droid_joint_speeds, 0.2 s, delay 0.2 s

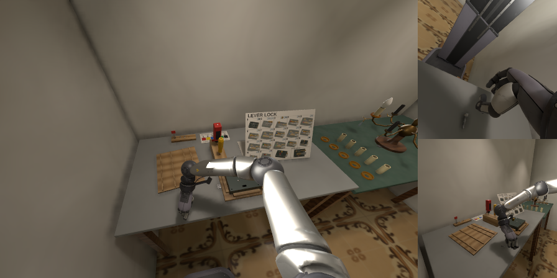R joints 81 20 70 83 123 72 75, 379 31 862, 0 0 -100, -92 39 0, 9, tips 14 24 90, 14 55 92, 5 37 62, -8 34 55. Torso joints 834. Base. Camera 133 -16 1512, 72 -13 -68, -17 -98 0

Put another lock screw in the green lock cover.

[0.07, 0.30, -0.09, 0.22, -0.04, -0.76, 0.93, 0.88, 0.000, 0.000, 0.000, 0.000, 0.000, 0.000, 0.000, 0.000, 0.000, 0.000, 0.000, 0.000, 0.000, 0.000, 0.000, 0.00]
